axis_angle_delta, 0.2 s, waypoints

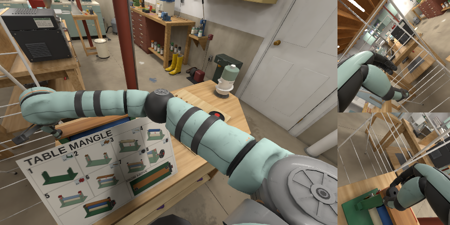R 578 134 190, 0 -1 -100, 89 46 -1, 14, tips 12 22 104, 12 58 106, 6 38 53. L 497 399 361, 39 0 -92, -92 0 -39, 46, tips 12 -10 105, 17 -69 106, 3 -69 105. Base. Head -31 37. Camera 141 -42 601, 59 -42 -69, -52 -85 8

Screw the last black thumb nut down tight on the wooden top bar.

right position: 0.1 -2.8 0.1; rotation: 0.19 0.56 0.81 0.3; gripper: 1.7; thumb: 0.0 -0.4 0.1; index: 0.1 0.0 0.0; middle: 0.0 0.0 0.1
left position: -0.1 0.0 0.0; gripper: 4.6; thumb: 0.0 0.0 0.0; index: 0.0 -0.1 0.0
base: 0.0 0.0 0.0
head: 0.1 0.0
